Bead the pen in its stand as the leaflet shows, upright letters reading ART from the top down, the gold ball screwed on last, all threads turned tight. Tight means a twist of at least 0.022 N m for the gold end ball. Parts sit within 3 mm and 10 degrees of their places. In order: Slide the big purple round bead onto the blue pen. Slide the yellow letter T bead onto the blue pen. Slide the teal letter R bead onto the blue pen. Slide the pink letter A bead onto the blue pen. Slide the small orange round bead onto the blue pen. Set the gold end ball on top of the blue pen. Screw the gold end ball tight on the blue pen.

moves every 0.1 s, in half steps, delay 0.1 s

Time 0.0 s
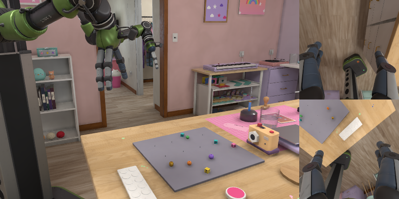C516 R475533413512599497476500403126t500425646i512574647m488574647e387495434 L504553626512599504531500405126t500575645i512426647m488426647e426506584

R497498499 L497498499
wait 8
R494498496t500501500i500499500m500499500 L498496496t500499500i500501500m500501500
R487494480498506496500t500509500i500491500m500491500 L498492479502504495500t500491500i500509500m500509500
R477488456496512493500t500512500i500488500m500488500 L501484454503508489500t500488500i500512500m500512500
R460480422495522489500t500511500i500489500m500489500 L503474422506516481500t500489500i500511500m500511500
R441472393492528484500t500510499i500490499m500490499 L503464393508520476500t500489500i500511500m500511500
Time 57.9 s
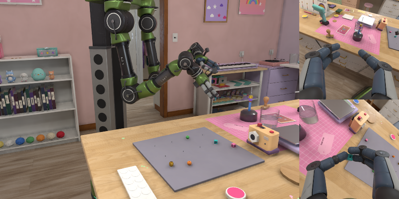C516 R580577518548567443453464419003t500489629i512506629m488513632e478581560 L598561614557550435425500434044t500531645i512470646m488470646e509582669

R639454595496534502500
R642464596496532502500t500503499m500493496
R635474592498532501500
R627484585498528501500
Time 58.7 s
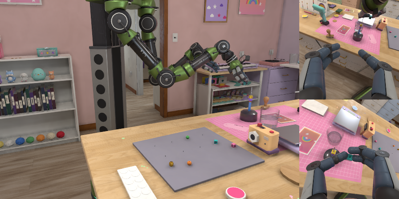C516 R623567546522565428429460442003t500489629i512506629m488513631e521562570 L598561614557550435425500434044t500531645i512470646m488470646e509582669

R506500504
hold
hold
hold
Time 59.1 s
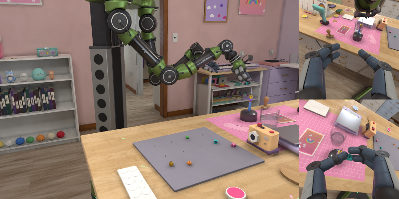C516 R626567548521565427427460444003t500489629i512506629m488513631e523559572 L598561614557550435425500434044t500531645i512470646m488470646e509582669

hold
hold
R496500497
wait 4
R501498497
R506498495
R510498493
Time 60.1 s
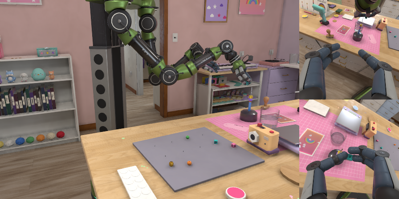C516 R626568548521566427428460444003t500489629i512506629m488513631e523559571 L598561614557550435425500434044t500531645i512470646m488470646e509582669

R510500493
R510500493
R510500493
R510498493
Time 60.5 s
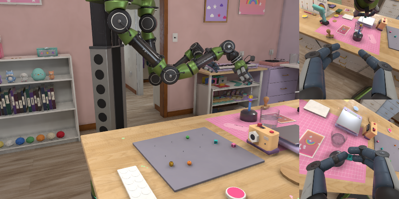C516 R628568546520566427428460444003t500489629i512506629m488513631e525558571 L598561614557550435425500434044t500531645i512470646m488470646e509582669

R510500493
R510500493
R510500493
R510500493
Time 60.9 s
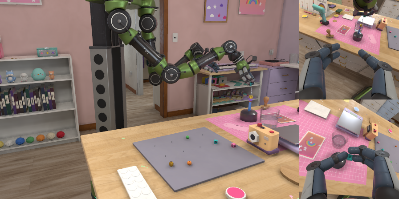C516 R631568545521566427428460444003t500489629i512506629m488513631e526557570 L598561614557550435425500434044t500531645i512470646m488470646e509582669

R508502494
R504506495
R503508496
R499512498
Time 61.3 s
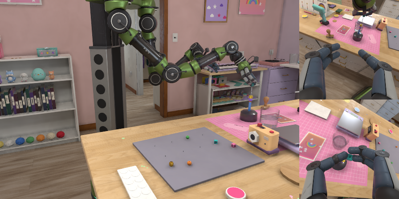C516 R632569544521566427428460444003t500489629i512506629m488513631e527556570 L598561614557550435425500434044t500531645i512470646m488470646e509582669

R497512499
R497512499
R497512499
R497512499
